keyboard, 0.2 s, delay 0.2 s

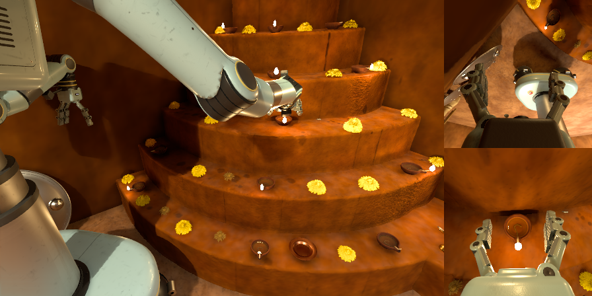R 223 316 869, 19 57 80, 98 -12 -14, 92. L -599 337 879, -3 99 -13, 97 0 -23, 104. Camera 692, -2 47 88, 100 5 0

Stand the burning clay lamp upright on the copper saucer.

R> d1 f7 w2
